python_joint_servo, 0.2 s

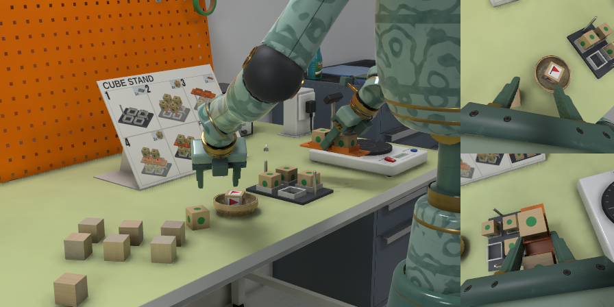R joints 18 26 -58 91 157 62 42, 441 -126 113, 64 9 -76, 13 -99 -1, 49. L joints 8 38 -35 85 60 -39 171, 431 253 93, 49 -36 -79, -58 -81 1, 64. Torso joints 498. Base. Camera -677 1153 523, 74 -62 -25, -65 -76 -2
right.servo_j([0.307, 0.451, -1.009, 1.593, 2.741, 1.079, 0.738])
right.gripper.move(0.049)
left.servo_j([0.137, 0.670, -0.615, 1.480, 1.045, -0.681, 2.988])
left.gripper.move(0.064)
torso.move(0.498)
base.move(0.000, 0.000, 0.000)

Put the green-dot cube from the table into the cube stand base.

right.servo_j([0.305, 0.450, -1.009, 1.595, 2.728, 1.082, 0.740])
right.gripper.move(0.041)
left.servo_j([-0.034, 0.537, -0.316, 1.520, 0.909, -0.772, 3.022])
